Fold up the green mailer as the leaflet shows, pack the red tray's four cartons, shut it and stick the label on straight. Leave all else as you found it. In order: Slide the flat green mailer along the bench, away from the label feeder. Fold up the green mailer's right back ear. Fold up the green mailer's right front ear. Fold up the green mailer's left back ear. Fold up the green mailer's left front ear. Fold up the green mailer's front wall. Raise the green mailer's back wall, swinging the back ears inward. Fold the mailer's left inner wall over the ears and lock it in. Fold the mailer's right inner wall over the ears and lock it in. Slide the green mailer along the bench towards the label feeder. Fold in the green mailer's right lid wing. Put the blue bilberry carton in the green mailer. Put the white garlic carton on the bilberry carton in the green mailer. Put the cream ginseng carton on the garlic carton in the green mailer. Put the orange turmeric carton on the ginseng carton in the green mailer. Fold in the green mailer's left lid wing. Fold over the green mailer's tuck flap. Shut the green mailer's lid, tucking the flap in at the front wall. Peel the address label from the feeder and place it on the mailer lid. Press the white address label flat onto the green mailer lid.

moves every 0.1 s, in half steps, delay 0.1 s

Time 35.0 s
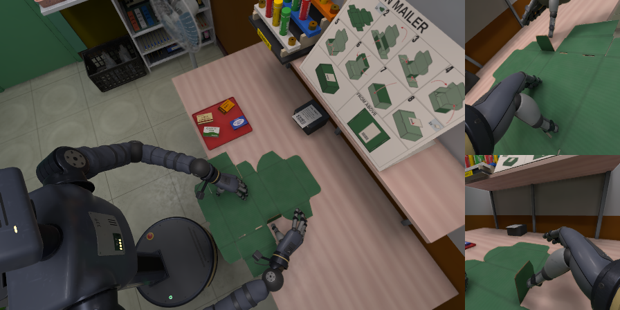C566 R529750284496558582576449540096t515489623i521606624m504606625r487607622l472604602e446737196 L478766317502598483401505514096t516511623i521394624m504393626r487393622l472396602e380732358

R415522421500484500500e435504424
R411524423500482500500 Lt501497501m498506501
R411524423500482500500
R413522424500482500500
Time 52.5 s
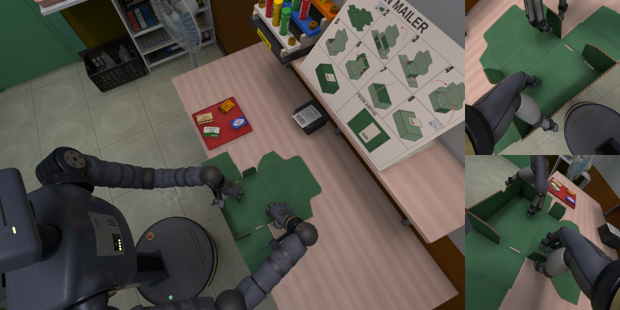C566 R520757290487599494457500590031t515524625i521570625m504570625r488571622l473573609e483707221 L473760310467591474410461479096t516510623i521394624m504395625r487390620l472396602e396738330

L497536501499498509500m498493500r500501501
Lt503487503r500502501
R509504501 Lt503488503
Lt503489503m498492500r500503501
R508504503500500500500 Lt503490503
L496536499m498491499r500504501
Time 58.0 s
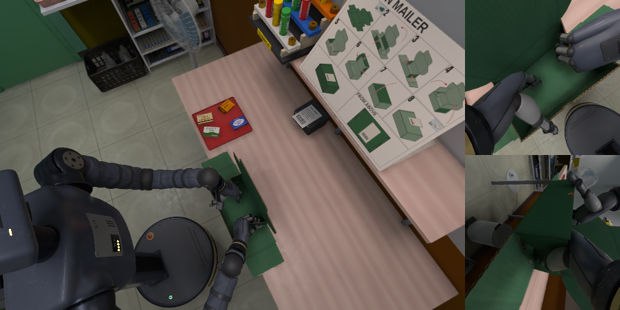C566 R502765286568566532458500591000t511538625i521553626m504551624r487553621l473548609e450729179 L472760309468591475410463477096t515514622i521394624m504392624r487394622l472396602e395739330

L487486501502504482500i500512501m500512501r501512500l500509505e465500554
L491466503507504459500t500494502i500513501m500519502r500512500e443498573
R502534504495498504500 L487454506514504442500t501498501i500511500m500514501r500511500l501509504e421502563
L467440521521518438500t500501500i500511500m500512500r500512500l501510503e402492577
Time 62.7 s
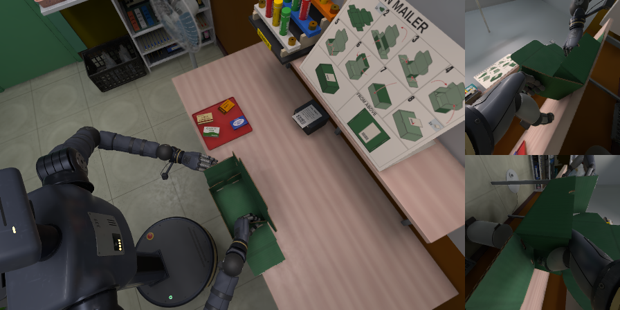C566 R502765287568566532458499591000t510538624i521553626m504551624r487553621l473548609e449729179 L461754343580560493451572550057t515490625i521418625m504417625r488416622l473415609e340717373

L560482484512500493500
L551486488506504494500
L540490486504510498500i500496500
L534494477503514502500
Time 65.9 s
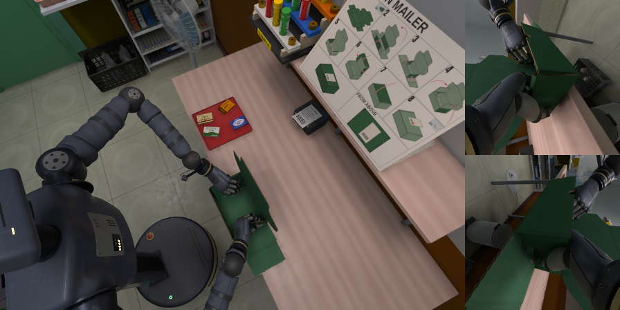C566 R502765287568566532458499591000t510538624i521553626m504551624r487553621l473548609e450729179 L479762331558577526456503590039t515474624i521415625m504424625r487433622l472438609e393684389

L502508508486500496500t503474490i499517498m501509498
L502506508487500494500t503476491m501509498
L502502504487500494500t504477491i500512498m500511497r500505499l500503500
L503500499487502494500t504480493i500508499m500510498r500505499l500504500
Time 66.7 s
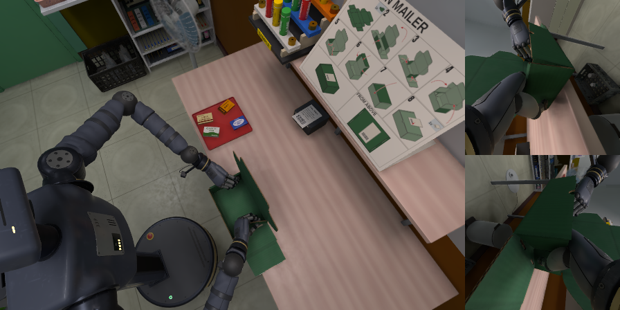C566 R502765287568566532458499591000t510538625i521553626m504551624r487553621l473548609e449729179 L478763334562577517456516588005t515457620i521437623m504436624r488431621l472430609e383691390

Lt503483493i500505499m500508498r500502500
Lt504482492i500505499m500508497r500503500
Lt504480492i500506499m500509497
R502528501 L507500493501500498500t503484494i500504499m500508497
R504516501499500502500 L505502492507498497500t503488496i500501500m500506498
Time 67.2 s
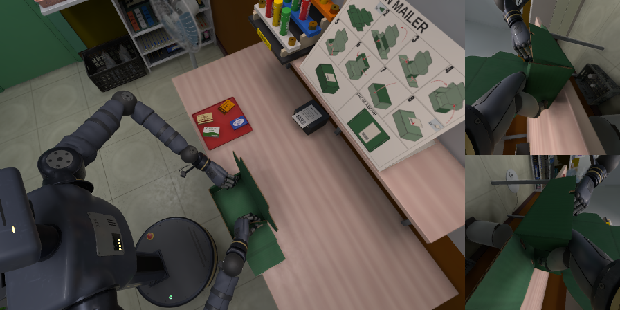C566 R502765287568566532458500591000t510538625i521553626m504551624r487553621l473548609e449729179 L478763334562577517456516588004t515458622i521439623m504438625r487434621l472432609e383691390

R506506502 L507502490512498496500t503491497i500499500m500505498
R506502502 L508504491513498499500t503493497
R506500502 L510506492511500502500t502494498i500498500m500504498l500502500
R503502502 L510508495509500504500t501495498
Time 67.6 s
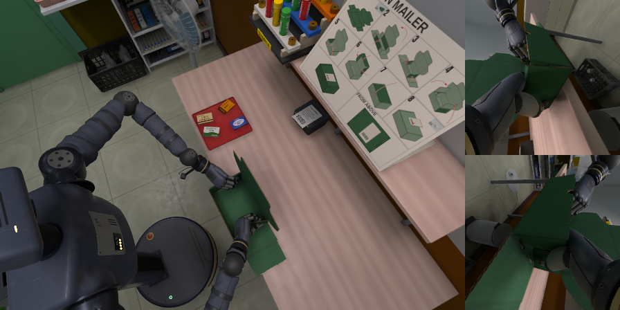C566 R503764287568566532458500591000t512538625i521553626m504552625r487553621l473549609e450729179 L478763334562575524455509589006t515459622i521437624m504438625r488435621l472433609e385690389

L511514498508500503500t501495499i500498501m500502499
L513522499506500502500t502496499l500501500
R499506504 L512532500504500501500l500501500
Rt503515495i499489496 L511542502t502493498i500499500m500501500
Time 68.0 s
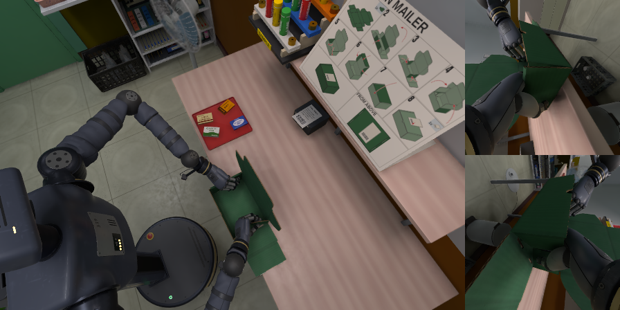C566 R503763287568566532458500591000t512538625i521553626m504552625r487553621l473549609e450729179 L479764333561575527455505589008t514461623i521435624m504439624r488435621l472435609e389689389

L509548504l500501500
L508546505
hold
Lt504493498
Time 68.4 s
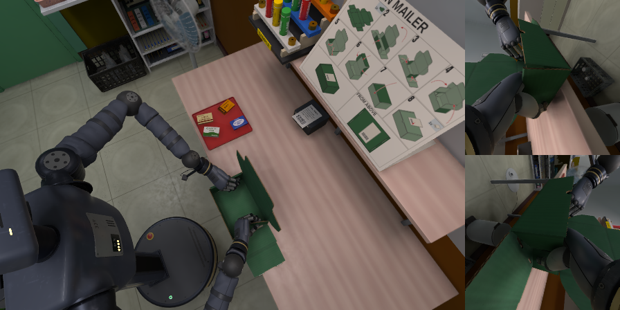C566 R503763287568566532458500591000t512538625i521553626m504552625r487553621l473549609e450729179 L479765333559577526454505589009t511461622i521434624m504439624r488435621l472436609e390689388

Rt501515495
hold
hold
R505506508t501509498i499493498 Lt505494499
R505504508t500502500i500499500m500499500 Lt505499500m500499500l500499500
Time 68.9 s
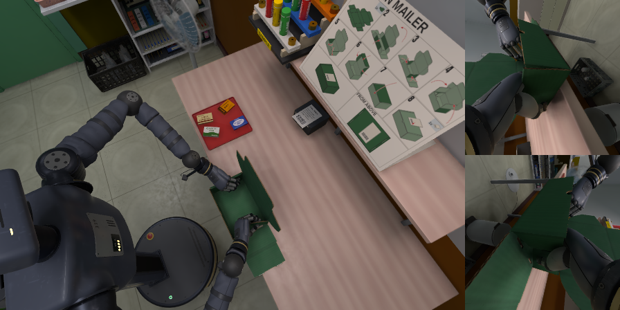C566 R503763287568566532458500591000t512538625i521553626m504552625r487553621l473549609e450729179 L479765333558577526454505589009t511461622i521434624m504439624r488435621l472436609e390689388

Rt500499500i500501500m500501500r500501500l500501500 Lt504506502i500501501m500497501l500498500
R506500506t500498499i500502500m500503500r500503500l500503500 Lt504509502r500500501l500497500
R503492502505496508500t500498499i500506501m500505500r500505500l499504500 Lt504508502
R501476496511498512500t501496499i500509499m500507500r500507500l499507500 Li500501500
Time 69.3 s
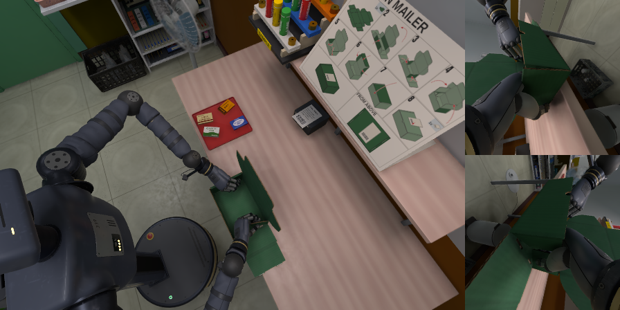C566 R502762287567567533457498590006t512533625i521554627m504554625r487556621l473551609e451728178 L479765332558578524455506589018t515469624i521435625m504436625r488435622l472433609e390689388

R493438486515512514500t502489499i500519498m500514501r500512500l500520500e484498477 Lt500502500
R483410475518528516500t502482499i500520498m500519501r500515501l499523501e451516480
R475428450530544520500t502480499i500521499m500520500r500519501l500525500e400528471
R472466425542554520500t501487500i500514500m500514500r500513501l500515500
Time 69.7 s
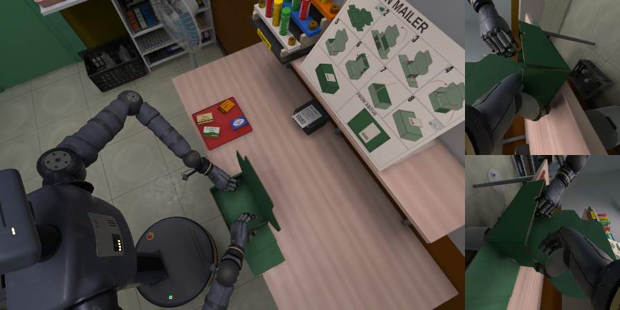C566 R498747280565569532476478595044t514517624i521576625m504574625r487573622l472576610e440730172 L479765332558578524455506589020t515471624i521436625m504436625r488435622l472433609e390689388

R470500407551562521500i500507500m500510500r500511500l501509499e309520464
R469518397554564523500m500505500l501504499
R470536392559558524500
R473550392559548524500
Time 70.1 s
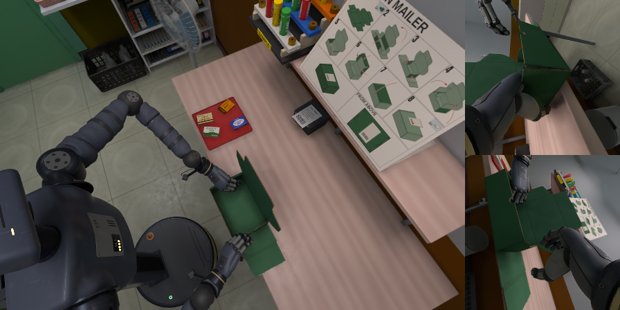C566 R490748258567567532522442578058t515510624i521583625m504583625r487583622l473585609e400730166 L479765332558578524455506589020t515471624i521436625m504436625r488435622l472433609e390689388

R484564411551520517500
R496572436542492508500e568428403
R504576446536478507500e601444425
R503574454536470504500e596470462 Li500501501
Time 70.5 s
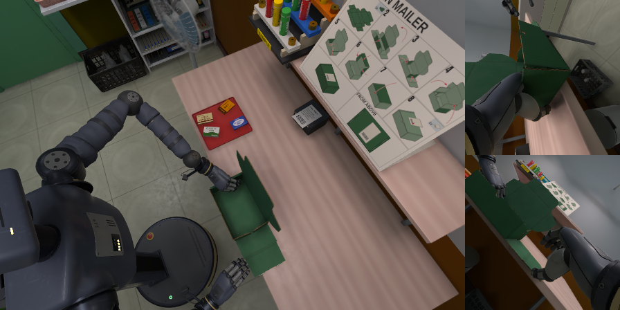C566 R486761243561559553529421555058t515510624i521583625m504583625r487583622l473585609e406717150 L479765332558578524455506589019t515471624i521436625m504436625r488435622l472433609e390688388

R501576458535466501500e593496493 L507538512509498494500
R503578459535464501500 L508538510i500500501
R507580467534482498500 L508538510
R510586488533520493500 Li501499500
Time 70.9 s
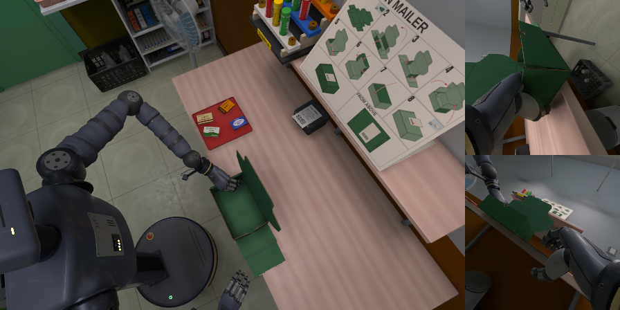C566 R485776234547541578518409537058t515510624i521583625m504583625r487583622l473585609e421721154 L479765332558578524455506589019t515471624i520437626m504436625r488435622l472433609e390689388

R521578519525544490500
R556548550514542493500 Li501498500
R571522556507526497500 Li501498500
R548510533502512501500
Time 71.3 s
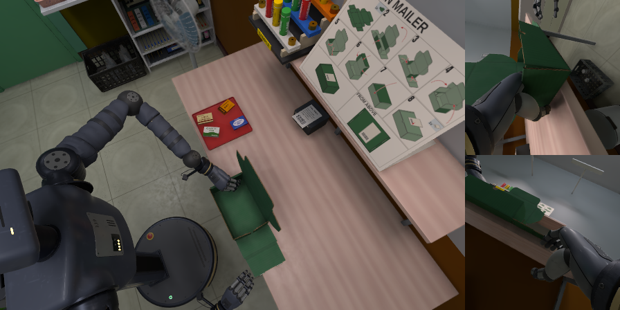C566 R494786241568527568519404519058t515510624i521583625m504583625r487583622l473585609e419737176 L479765332558578524455506589019t515471624i521437625m504436625r488435622l472433609e391689388

R515506510499504502500
R503502502
Li501498500
hold
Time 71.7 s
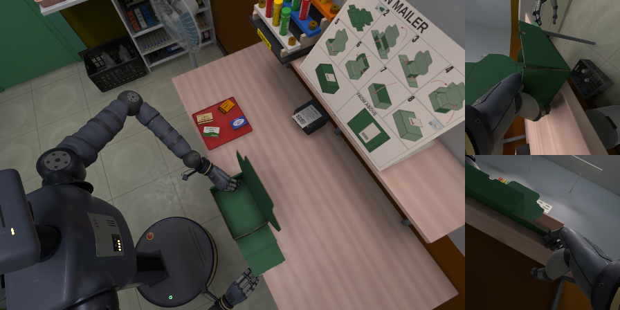C566 R496786242569527567520404519058t515510624i521583625m504583625r487583622l473585609e419737177 L479765332558578524455506589019t515471624i521436625m504436625r488435622l472433609e391689388

R507500504 Lt500497500i500502500m500503500r500504500l500504500
R508470510 Lt500495500i500503500m500504500r500506500l500506500
R510438518 Lt500495500m500504500r500506500
R507432526492500502500 Lt500495500i500504500m500504500r500506500l500506500
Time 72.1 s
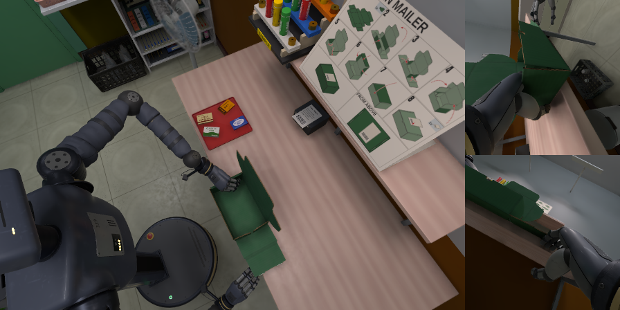C566 R496779243569528567520404519058t515510624i521583625m504583625r487583622l473585609e417735172 L479765332558578524455506589013t515467624i521437625m504440625r488441622l472438609e390689388

R505442529481498504500 Lt500495500i500504500m500504500r500506500l500506500
R504450531474488507500 Lt500501500i500505500m500504500r500506499l500506500
R505454532470478506500 Li500506500m500504500r500501499l500505500
R511456531465470503500 Lt500500499i500506499m500505500l501501500
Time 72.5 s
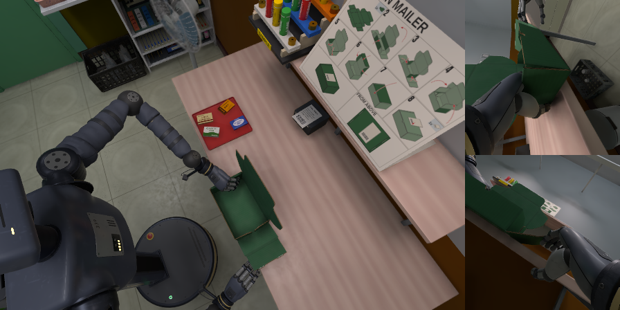C566 R496768249563542566521410537058t515510624i521582625m504583625r487583622l473585609e417728161 L479765332559577524456506589011t515468625i521440626m504445625r487445622l472445610e391689388

R515456531461466501500 Li500507499m500505500
R525456535462460497500 Li501507499m500499500
R532458540465458492500 Lm500499500
R536462547474464485500 Lt500497499m500501499l500501500
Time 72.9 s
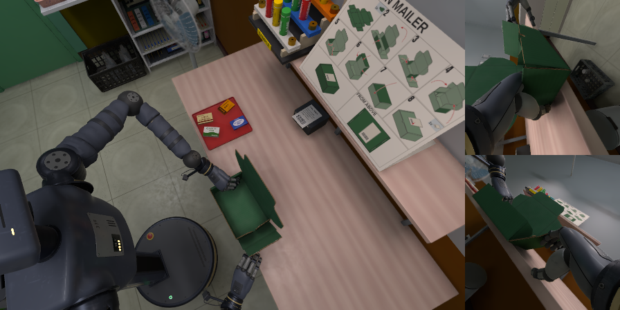C566 R499759256546558567503423564058t515510624i521582625m504583625r487583622l473585609e438713152 L480765332559577524456507590010t515469625i521443626m504446625r487445621l473444610e390689388

R535466556483472482500i501502500 Lt501486496i500508497m500505498r500501500
R532472561490486482500 Lt502475491i499514494m501508497r500502499l500502499
R527480561494498484500 Lt503467486i499518492m501509496r501503499l500502499
R522486555498498489500i500502500 Lr501503499
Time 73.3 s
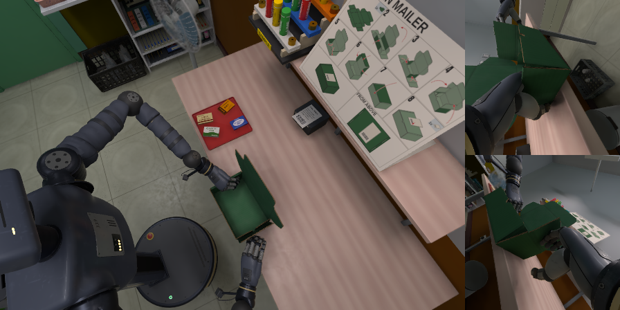C566 R504752268546558567486430570058t515510624i522583625m504583625r487583622l473585609e450711156 L480765332559577524455506589004t515466624i521448625m504447625r488446621l473445609e390689388

R518488545499494494500
R510492540499490497500
R500496540498486499500i500502500
R493504543491484499500i500505500
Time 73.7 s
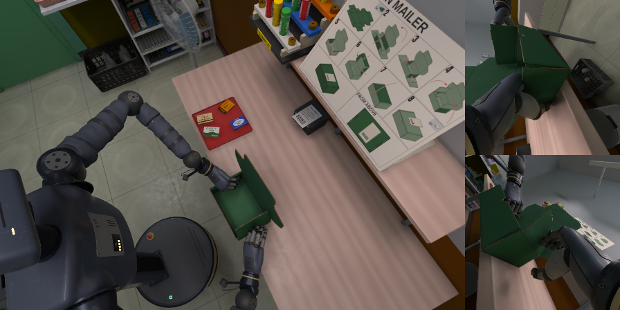C566 R506749275543557570478432570056t515510624i520578625m504583625r487583622l473585609e457711161 L480765332559577525455505589004t516466624i521448625m505448625r488446621l473446609e391689388

R491514547483484496500i501508500
R489524546472486491500i502509500
R492528538461488487500i502506500
R499524523458490484500
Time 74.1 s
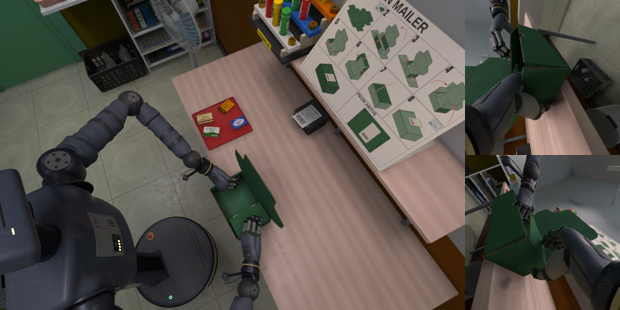C566 R502752284540567562466448578060t515510624i521587625m504583625r487583622l473585609e468704166 L480765332559577525455505589003t516466624i521448625m505447625r488446621l473446609e391689388

R503520514462492485500i501500501
R503522509464492486500
R506516506475494491500i501499501
R508510503488498497500i501499500
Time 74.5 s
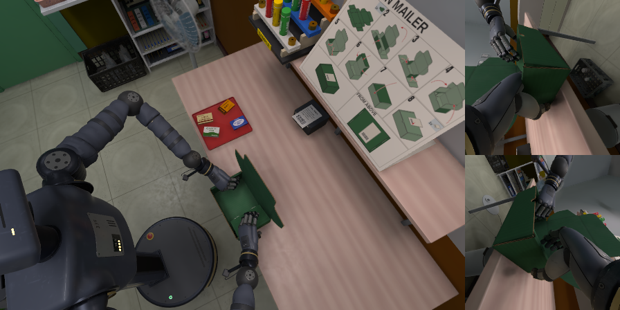C566 R503755285546575548458471586059t515510624i521586626m504583625r487583622l473585609e481689173 L480765332559577525455505589003t516466624i521448625m505447625r488446621l473446609e391689388

hold
Ri500498500
Rt500503500i500501500m500498500r500497500l500496500
R510512514492496495500t500505500m500495500r500495500l500494500
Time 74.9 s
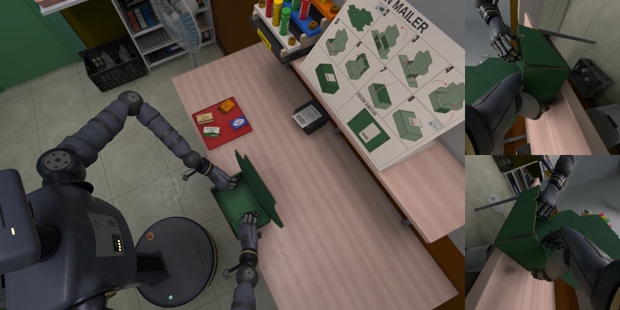C566 R503755284546576547458472586059t515511624i521586626m504583625r487583622l473584609e481687173 L480765332559577525455505589003t516466624i521448625m505447625r488446621l473446609e391689388

R515516524483490489500r500495500l499494500
R515516524480492490500t500504500m500495500r500495500l499494500
R512518515485496493500t500504500m500495500r500495500l500494500
R507518507489500495500t500504500m500495500r500495500l500494500
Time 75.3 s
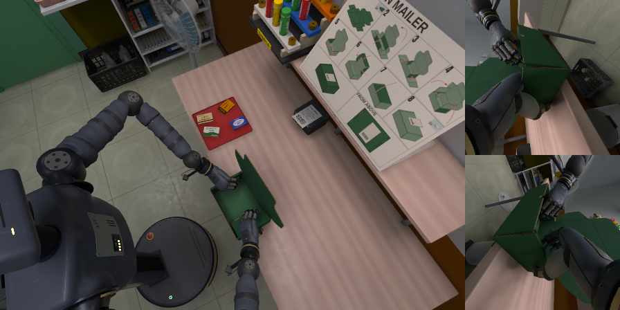C566 R504757287549577541452485586050t515516624i521586625m504577625r487576622l472576609e488680182 L480765332559577525455505589003t516466624i521448625m505447625r488446621l473446609e391689388

R506520502491500496500t500504500m500500501r500495500l500494500
R506518502491500496500t500504500m500501500r500495500l500494500
R509520501491500496500t500504500r500495500l500495500
R509518501491500496500t500504500r500495500l500495500
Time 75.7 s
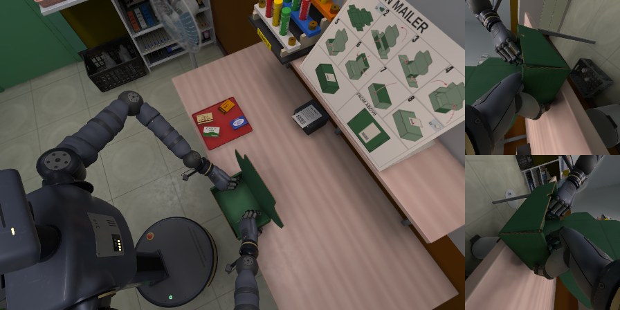C566 R504760287552577536451492587047t515521624i521587626m504577625r487570622l472569609e490677185 L480765332559577525455505589003t516466624i521448625m505447625r488446621l473446609e391689388

R509518501491500496500t500504500r500495500l500495500
R508516498492500497500t500504500r500495500l500495500
R508514498494500498500t500504500r500499500l500495500
R508512498497500501500t500504500l500496500
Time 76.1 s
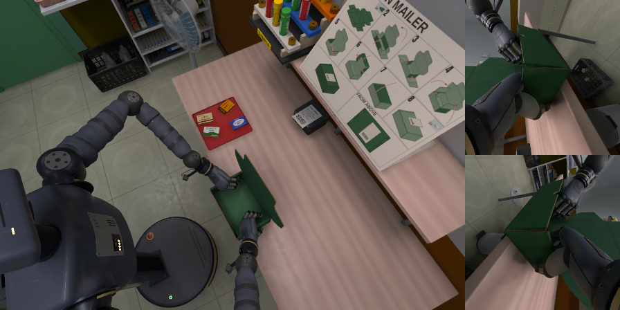C566 R505762286554577532451498587042t515525625i521587626m504577625r487566622l472563609e491675188 L480765332559577525455505589003t516466624i521448625m505447625r488446621l473446609e391689388

R508510498501502503500t500504500l500495500
R509510497506502506500t500502499i500499500m500499500r500510500l499507501
R509508497509500508500t502513496i499492500m500496499l500519500
R509508497511500509500t503524491i499486499m501492498
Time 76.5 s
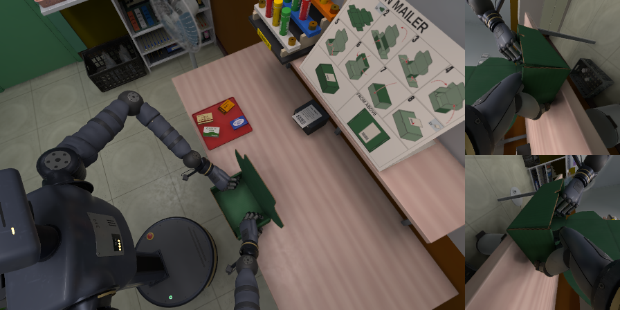C566 R505762285552578535451494587037t515530624i521585626m503578625r487574622l472568610e489678185 L480765332559577525455505589003t516466624i521448625m505447625r488446621l473446609e391689388

R511506498513500509500t503526490i499485499m501490498
R508504498512500508500i500489499m500490498r501499500
R504502501510500507500t504521492i500490498m500488497r501495499l500496500
R505500503m500488497
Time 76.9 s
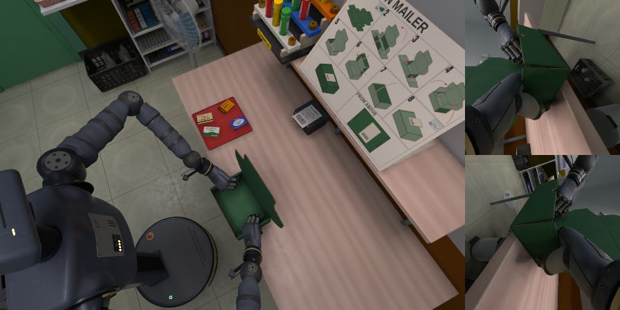C566 R507763283549577541453484587020t514540621i521575625m504573625r488575622l472578609e485685179 L480765332559577525455505589003t516466624i521448625m505447625r488446621l473446609e390689388

R505500503i500491498m500488497r500496499l500496500
R505500503502498501500t504520492i500491498m500487496r500497500l500498500
Rl500498500
Ri500491498m500487496r500497500
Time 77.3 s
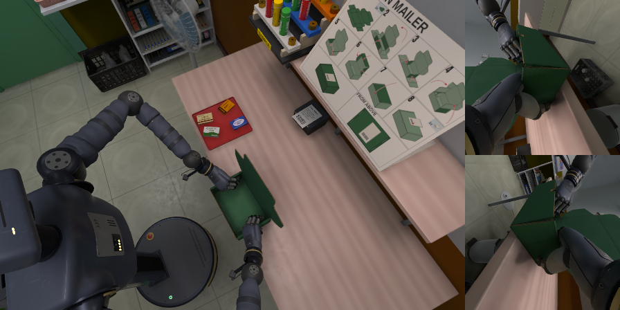C566 R507763283548577542452483586018t514540621i521573625m504572625r488571621l472573609e485686178 L480765332559577525455506589003t516466624i521448625m505448625r488446621l473446609e390689388

hold
Rt504520491i499492498m500487496r500496499l500499500
R505504503l500498500
R507504500503500502500
